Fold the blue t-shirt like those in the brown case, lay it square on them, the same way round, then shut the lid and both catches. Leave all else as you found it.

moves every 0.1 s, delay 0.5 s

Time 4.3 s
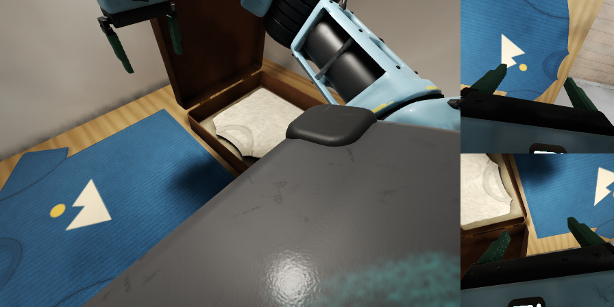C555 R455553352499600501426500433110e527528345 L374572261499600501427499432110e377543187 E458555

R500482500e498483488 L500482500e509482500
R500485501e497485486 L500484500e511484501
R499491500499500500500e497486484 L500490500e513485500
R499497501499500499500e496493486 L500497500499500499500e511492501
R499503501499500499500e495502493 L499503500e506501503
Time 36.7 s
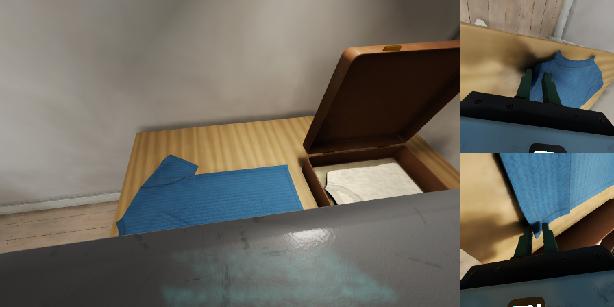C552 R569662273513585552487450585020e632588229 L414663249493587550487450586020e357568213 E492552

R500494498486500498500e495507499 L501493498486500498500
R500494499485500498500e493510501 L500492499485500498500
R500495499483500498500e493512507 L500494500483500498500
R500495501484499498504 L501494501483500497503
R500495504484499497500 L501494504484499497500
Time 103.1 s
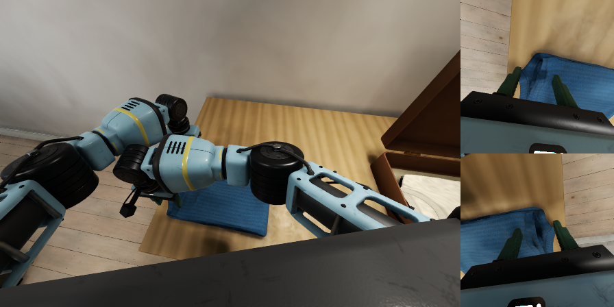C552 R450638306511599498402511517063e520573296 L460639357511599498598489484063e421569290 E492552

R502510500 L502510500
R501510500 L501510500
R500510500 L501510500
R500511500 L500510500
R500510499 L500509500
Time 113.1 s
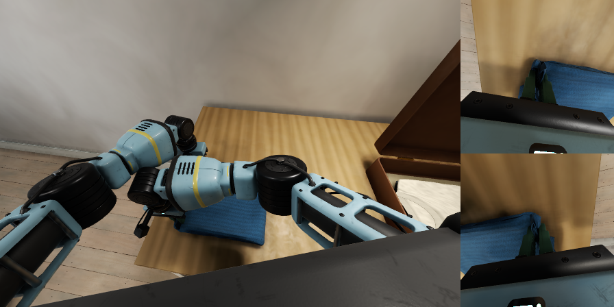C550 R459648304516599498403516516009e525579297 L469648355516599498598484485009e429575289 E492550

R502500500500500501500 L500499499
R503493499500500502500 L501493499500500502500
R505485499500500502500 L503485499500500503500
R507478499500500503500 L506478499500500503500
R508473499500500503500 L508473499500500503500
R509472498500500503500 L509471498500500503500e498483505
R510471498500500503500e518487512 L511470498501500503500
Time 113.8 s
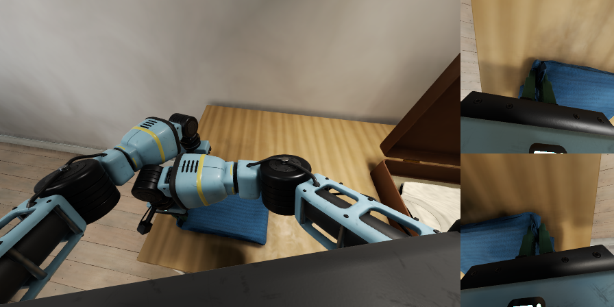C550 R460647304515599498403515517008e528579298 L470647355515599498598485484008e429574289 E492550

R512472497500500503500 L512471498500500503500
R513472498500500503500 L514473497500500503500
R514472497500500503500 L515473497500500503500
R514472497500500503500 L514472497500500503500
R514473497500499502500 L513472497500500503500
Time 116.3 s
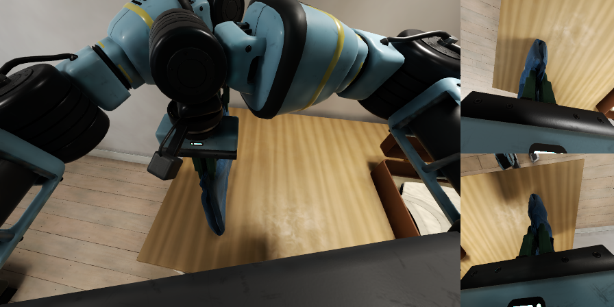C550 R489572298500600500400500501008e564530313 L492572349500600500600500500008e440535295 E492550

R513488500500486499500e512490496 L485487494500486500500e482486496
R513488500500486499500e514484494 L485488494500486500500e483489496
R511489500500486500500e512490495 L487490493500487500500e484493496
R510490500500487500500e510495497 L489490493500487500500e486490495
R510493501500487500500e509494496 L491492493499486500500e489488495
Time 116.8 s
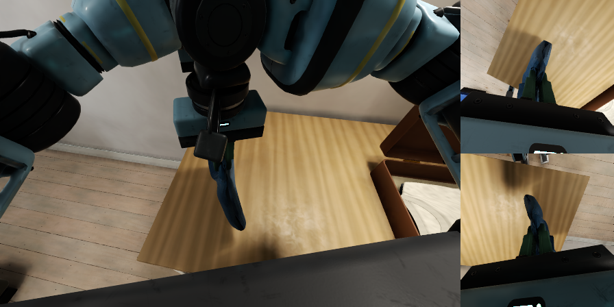C550 R496563297500600500403500475008e571524312 L485563347500600500597500526008e432527293 E492550

R509494502500486500500e510490495 L493493492499486500500e489492495
R508494502500486500500e509493496 L494493492500486500500e490493496
R508493503500486499500 L494494491500486500500
R508493504500486499500 L493494491500486500500
R508495505499486500500e509498498 L493495491499486500500
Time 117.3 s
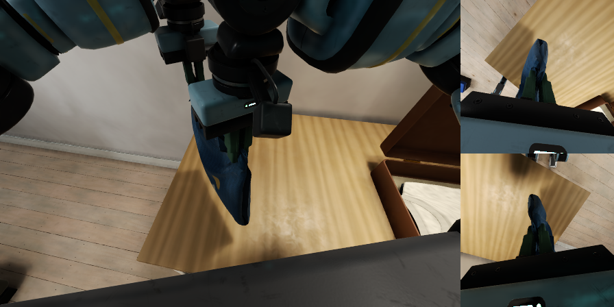C550 R503557297500600500413500451008e577519309 L478557343500600500587500550008e424521291 E492550

R508495506500486500500e511492495 L494494491499486500500e488491495
R509494507500486500500e510493495 L495494490500487500500e489487493
R508495507500486500500e508499497 L494495489500486500500e488489493
R507494508500486500500e509496496 L494493489500486500500
R508497509500486500500e509495495 L494497489499486500500
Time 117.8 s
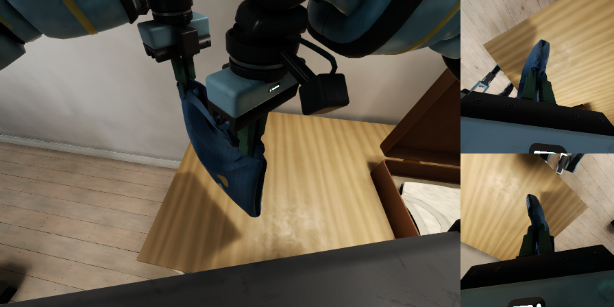C550 R507554299500600500429500430008e582517308 L474554339500600500571500571008e418519289 E492550

R508495510500486500500e509497496 L494496489500486500500
R507495510500487500500 L495495488500486500500
R507496510500487500500 L495496487500487500500
R507497511501486500500e505500498 L495496487500487500500
R506498512500486500500e506493495 L495498487499486500500
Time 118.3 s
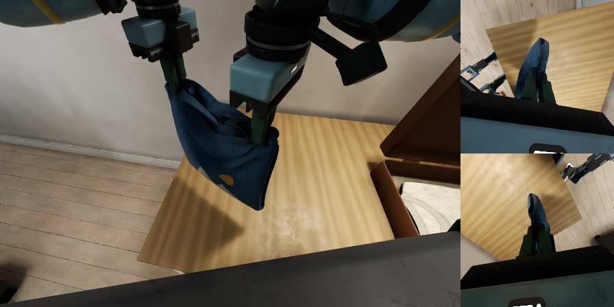C550 R512551303500600500449500414008e587514305 L471551333500600500550500587008e412514285 E492550

R506497513500486499500 L496498486499486500500
R506497513500486500500 L496497486500486500500
R505500513500487500500e503501499 L497500487500487500500
R504499512500488500500e502493496 L497499488500488499500
R503499509501491500500e502495497 L498499490500491500500
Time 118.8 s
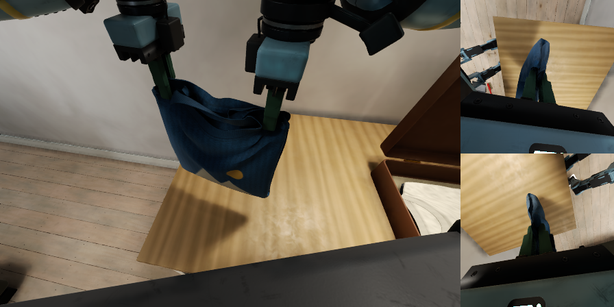C550 R516549309500600500473500404008e590514304 L468549326500600500526500596008e406512282 E492550

R502499506501494500500e500498499 L498498493500494500500
R501500503500496500500
L500501499499499500500
hold
hold
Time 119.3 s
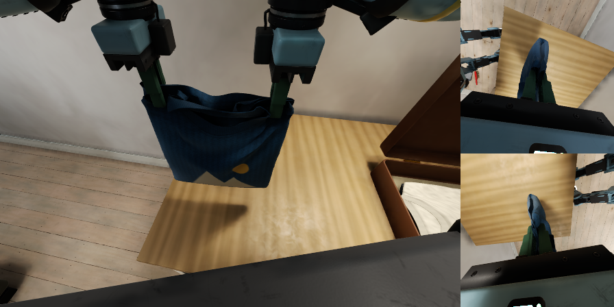C550 R518548316500600500496500400008e591512303 L466548319500600500502500600008e402510279 E492550

hold
hold
hold
hold
hold
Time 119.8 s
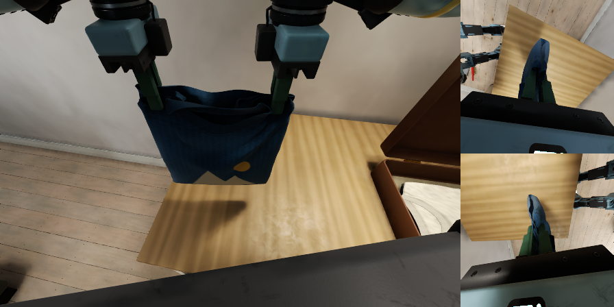C550 R519548317500600500501500400008e592513303 L466548317500600500499500600008e401510279 E492550

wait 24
R501499503500497500500 L501500498500497500500
R501499506499495499500 L503500494500494499500
R502500509498492499500 L505499491499491499500
R502501511498489499500e498498500 L507499488498489499500
R502500512499487499500e499494498 L509500486497488499500
R502499513499486499500e496496500 L510500485497487499500
R502500514498486499500e495500502 L510500485498486499500
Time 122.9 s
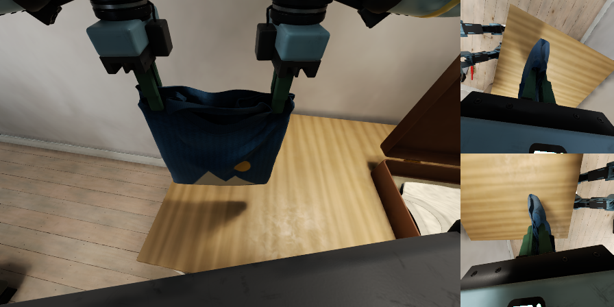C550 R519548318500600499504499400008e591513303 L467548316500600500495500600008e401510278 E492550

R503501514498486499500e495498501 L510500485498485499500
R503500513498486499500e496495499 L511500486498486499500
R502500511498486499500e494496500 L512500487497486499500
R502499510498485499500e494495500 L512499487497486499500
R502499510498485499500e493494500 L512499488498486499500
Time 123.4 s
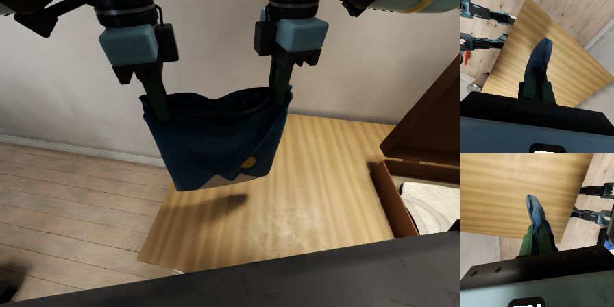C550 R520549325503600496527496404008e589513304 L471549309502600496472504596008e402508278 E492550

R502499510498486499500e494496500 L513499489498486499500
R501502508498486499500e494501502 L513502489497486499500
R501500507498486499500e493495500 L513499490498486499500
R501499506498486499500e494492498 L514499491498486498500
R501499504498486499500e495495499 L515499492498486498500
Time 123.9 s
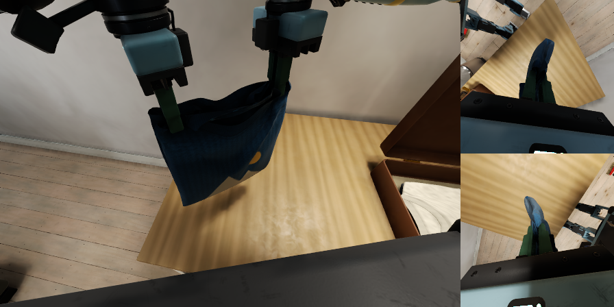C550 R521548332506600493552491415008e586510303 L478548302506600494448508585008e404505277 E492550

R500501503498486499500e495496499 L515500493498486499500
R500500503499486498500e494492497 L515500494498486498500
R500500503499486498500 L516501494499486497500
R499499502499486498500 L517499494499486497500e507491497
R498499502499486497500e491494499 L517499495499486497500
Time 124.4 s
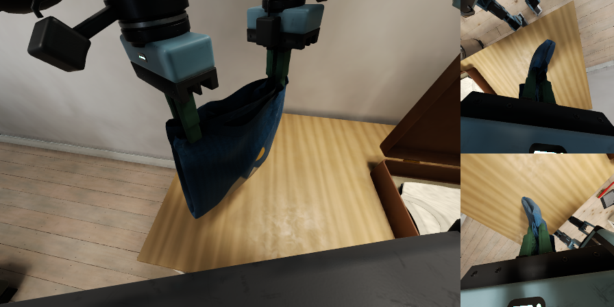C550 R522549335510599491572487432007e583508304 L486549297510599491428513568008e407502277 E492550

R498500502500486497500e490488496 L518499495499486497500
R497500502500486497500 L518500495499486497500
R497500502499486497500 L518500495499486497500
R496499503499486497500 L518500496499486497500
R495500503499486497500 L519500496499486497500
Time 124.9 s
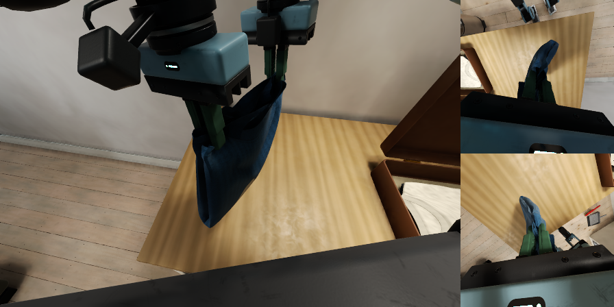C550 R521548336516598492586482453007e579505303 L494548294516598493413518546008e411498276 E492550

R495500503499486498500e491494498 L520500495500486497500
R495500502499486498500e491489495 L520499495500487497500
R494499502500486497500e489492497 L520499495499487497500
R494500502499486497500 L520500496499486497500
R494501503499486497500 L520500497499486497500e514495499
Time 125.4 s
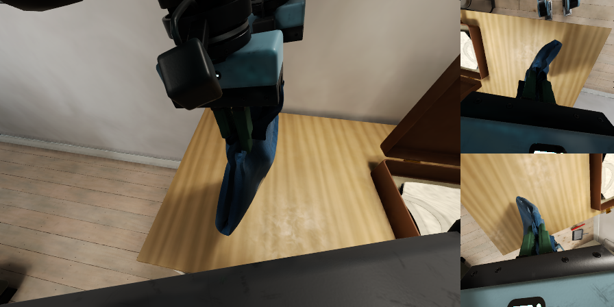C550 R519548338523597497594477477007e574504303 L505548291523597496405523521008e417494276 E492550

R494500503499487498500 L520499497499487497500e513500503
R494500502500488498500 L519500497499488497500e513500502
R495500501500491498500 L515500498500491498500
R497500500500493498500 L510499499500493498500
L505499499
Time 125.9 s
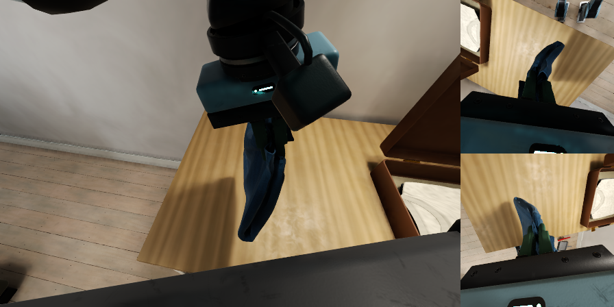C550 R516548339528596502596472503007e569501302 L516548289528596502404528496008e424490274 E492550

R499500500
hold
hold
hold
Le500504504
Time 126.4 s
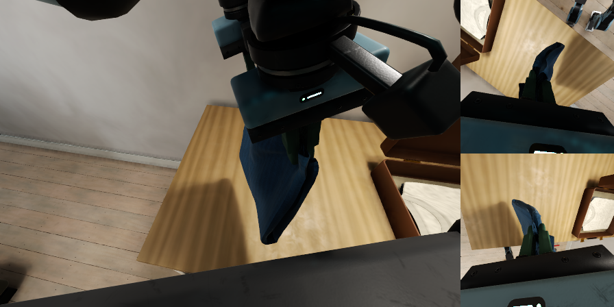C550 R514548340531595506593469517007e566501303 L523548288531595506407531482008e429489275 E492550

Le499508507
hold
hold
hold
R500499500
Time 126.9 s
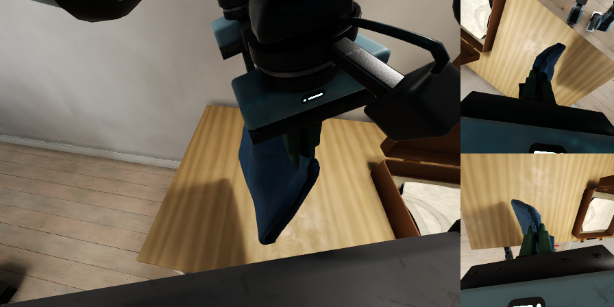C550 R514548340531595506593469517007e566501303 L523548288531595506407531482008e429490275 E492550

hold
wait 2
B500498499
B500495497
B499491496
B499487494
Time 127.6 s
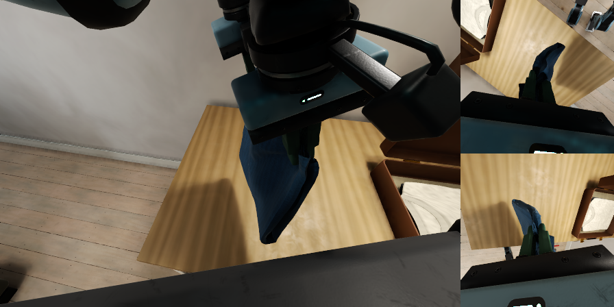C550 R514548340531595506593469517007e566501303 L523549288531595506407531482008e429492276 E492550

B499484493
B499482491
B499479490
B499476489
B498473487
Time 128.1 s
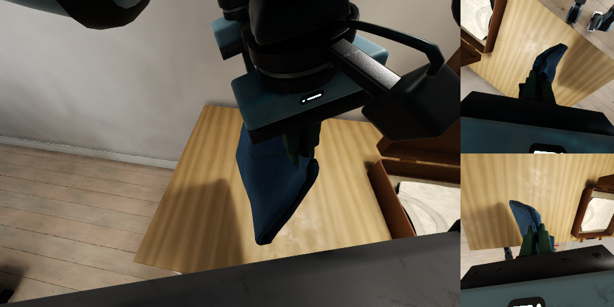C550 R514548340531595506593469517007e566501303 L523549288531595506407531482008e429491276 E492550

B498471486
B498469485
B498467484
B498465484
B498464483
